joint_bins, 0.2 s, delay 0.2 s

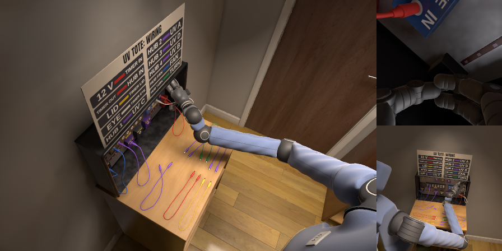R joints 37 30 -48 97 49 -41 -22, 1036 -276 279, 96 -26 5, 13 63 76, 0, tips 0 -9 160, 15 2 159, -15 4 160. Torso joints 780. Base. Camera 311 341 1132, 41 -45 -79, -68 -73 7

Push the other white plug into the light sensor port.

132 121 124 122 150 125 100 1 128 128 128 128 128 128 128 128 128 128 128 128 128
